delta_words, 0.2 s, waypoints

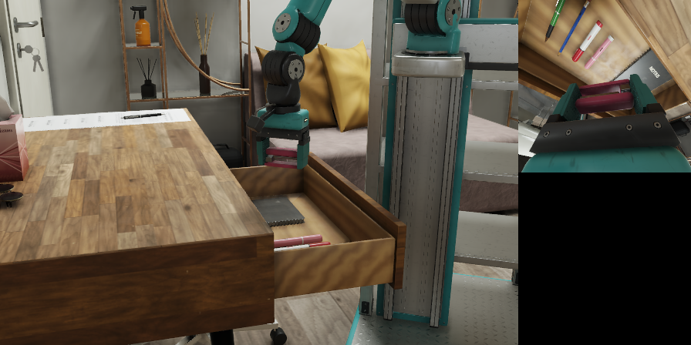R 46 333 1151, 0 100 0, -92 0 40, 74. Camera 1150, 0 30 95, 100 1 0

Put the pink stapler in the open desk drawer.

R right 23 down 6 away 20 ccw 9 close 10
